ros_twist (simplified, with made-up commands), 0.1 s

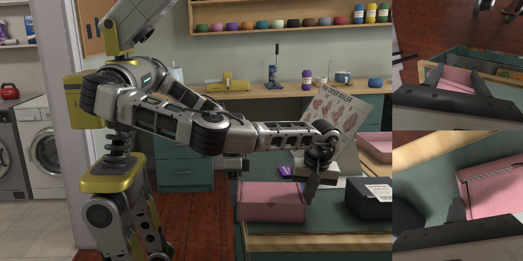R 576 -165 910, -10 21 -97, -99 3 10, 0. L 375 -154 910, -1 -21 -98, 3 98 -21, 64. Base. Camera 385 -996 1375, -12 95 -30, 99 11 -5

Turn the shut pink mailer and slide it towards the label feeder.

right_twist: {linear: {x: 0.079, y: 0.000, z: 0.189}, angular: {x: 0.08, y: 0.00, z: -0.09}}
right_gripper: {position: 0.000}
left_twist: {linear: {x: -0.075, y: 0.036, z: 0.183}, angular: {x: -0.05, y: 0.01, z: -0.03}}
left_gripper: {position: 0.064}
cmd_vel: {linear: {x: 0.000, y: 0.000}, angular: {z: 0.00}}
